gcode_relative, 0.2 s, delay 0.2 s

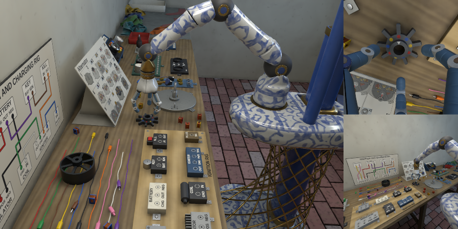R 592 13 74, 0 -1 -100, 12 99 -1, 75, tips 0 -46 146, 39 23 147, -39 23 147. Base. Camera 532 1170 743, -4 -86 -52, -100 1 5

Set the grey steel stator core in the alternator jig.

G91 G1 X0.0 Y-0.4 Z-1.8 A0.0 B0.0 C0.0 S75.3
